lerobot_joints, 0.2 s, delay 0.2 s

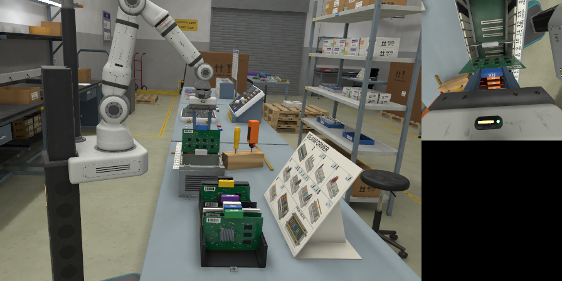R joints 16 5 132 0 43 -81, 396 -96 230, 0 0 -100, -91 42 0, 49. Torso joints 594. Base. Camera -250 -1379 549, 46 85 -26, 88 -46 5
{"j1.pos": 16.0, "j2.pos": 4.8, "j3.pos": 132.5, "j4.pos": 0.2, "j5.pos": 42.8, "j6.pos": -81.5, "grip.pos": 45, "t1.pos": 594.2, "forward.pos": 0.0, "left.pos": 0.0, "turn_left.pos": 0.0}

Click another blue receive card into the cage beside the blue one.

{"j1.pos": 16.1, "j2.pos": 7.9, "j3.pos": 134.1, "j4.pos": 0.2, "j5.pos": 38.0, "j6.pos": -81.5, "grip.pos": 36, "t1.pos": 594.2, "forward.pos": 0.2, "left.pos": 0.0, "turn_left.pos": 0.0}
